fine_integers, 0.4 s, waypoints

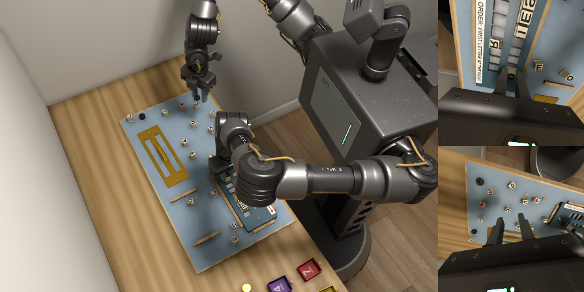R 422 -330 991, 0 0 -100, -58 81 0, 31. L 422 -63 883, 0 0 -100, 99 15 0, 16. Base. Camera 655 539 2061, -18 -51 -84, -94 34 -1
42159,-32951,99149,-9549,29896,32,3071,42229,-6285,88308,20493,23774,-27,1586,0,0,0

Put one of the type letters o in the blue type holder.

42147,-32964,99132,-9525,29891,59,3071,42219,-6315,86607,20482,23776,-16,0,-12,0,-6
